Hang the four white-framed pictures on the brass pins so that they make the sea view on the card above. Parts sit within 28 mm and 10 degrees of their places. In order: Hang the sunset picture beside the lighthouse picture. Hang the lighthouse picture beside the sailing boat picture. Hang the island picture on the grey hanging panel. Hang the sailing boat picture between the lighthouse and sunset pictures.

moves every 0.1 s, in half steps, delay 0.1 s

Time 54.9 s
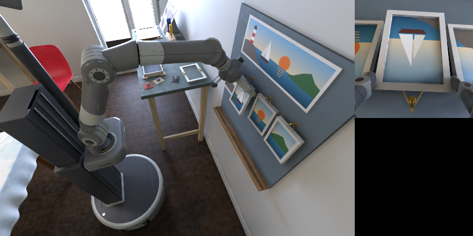C549 R571626412568571517476500597120t500425676i530624657m500568679r470624657e430569372

Rt500500501m500503500
Rt500498500m500504500
Rt500496500m500504500
hold
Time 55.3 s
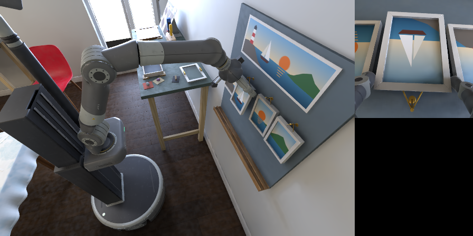C549 R571626411568571517476500597125t500424676i530624657m500572679r470624657e430569372

Rt500496500m500501500
Rt500498500m500501500
Rt500499500m500502499
Rt500501500
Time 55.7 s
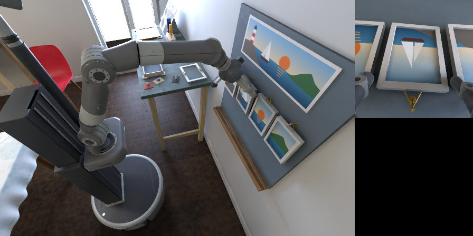C549 R571626411568571517476500597131t500420676i530624657m500574679r470624657e430569372

Rm500502499
hold
hold
hold
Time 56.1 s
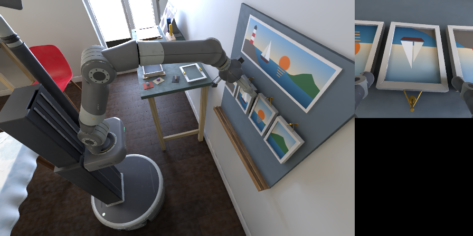C549 R571626411568571517476500597132t500420676i530624657m500576678r470624657e430569372

hold
R479500495t500492500m500509500
R454498488t500488501m500514500
R429490480t500489500
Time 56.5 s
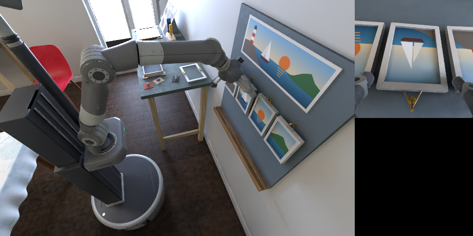C549 R568626411568571517476500597142t500416676i530624657m500582678r470624657e425567371

R416486471
R412482462500500500500
R412476454500500498500t500499500
R411470447500500498500
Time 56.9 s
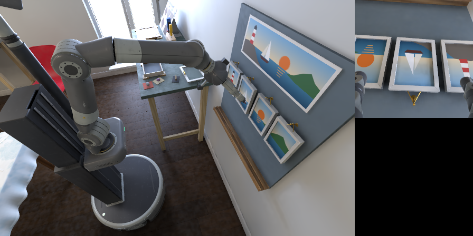C549 R550622403569570517476500597152t500408676i530624657m500590678r470624657e404560370

R414466444
R422466446500500500500
R433470452500500498500
R451478464
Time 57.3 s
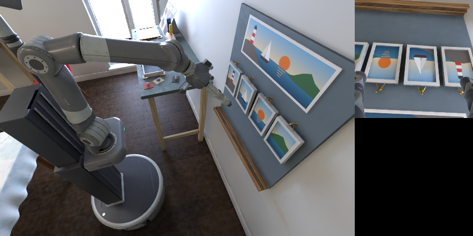C549 R532615392571568517476500597152t500407676i530624657m500590678r470624657e383559374

R466486476
R487494487
hold
R500498500
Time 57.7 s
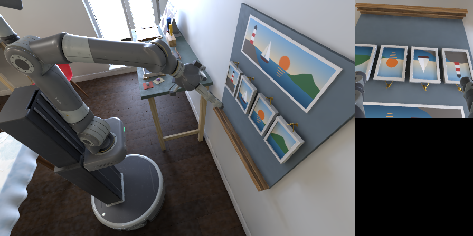C549 R526613387571568517476500597152t500407676i530624657m500590678r470624657e378559375

hold
hold
R500500500
hold
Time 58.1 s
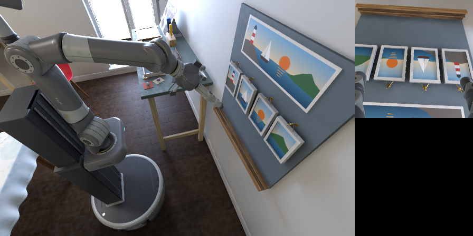C549 R526612387571568517476500597152t500407676i530624657m500590678r470624657e378559375

hold
hold
hold
hold
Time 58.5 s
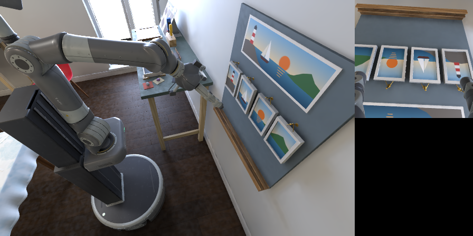C549 R526612387571568517476500597152t500407676i530624657m500590678r470624657e378559375

hold
hold
